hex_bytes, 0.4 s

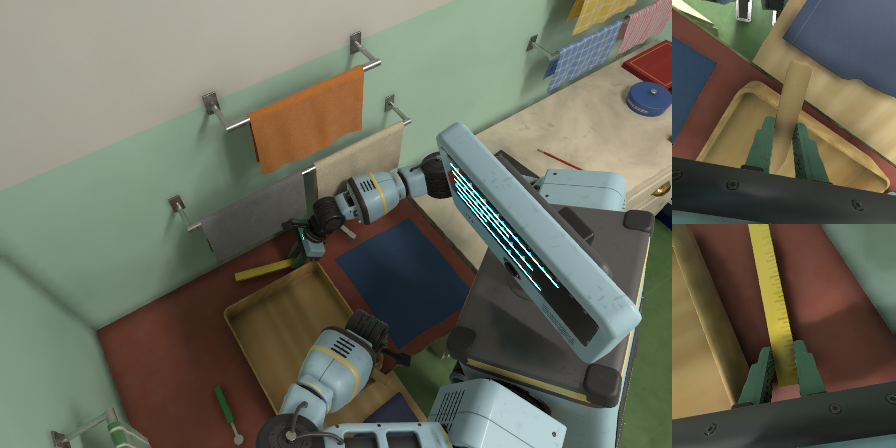R -156 1190 673, -51 84 -17, -30 1 95, 23. L 32 1107 342, 1 100 -1, -58 0 -82, 21. Base. Camera 1220, -3 83 55, 100 3 0

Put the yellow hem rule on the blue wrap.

5D78A26317AB81886FE04800800800800800800E8A800800800
